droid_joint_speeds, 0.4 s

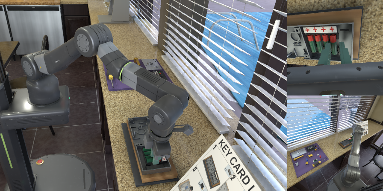R joints 51 68 31 7 90 130, 473 -560 936, 0 20 -98, -2 -98 -20, 18. Torso joints 481. Base. Camera 261 -1140 1544, 23 83 -51, 97 -24 5

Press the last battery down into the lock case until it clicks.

[-0.08, -0.19, 0.44, -0.30, -0.60, 0.10, 0.83, 0.000, 0.000, 0.000, 0.000]
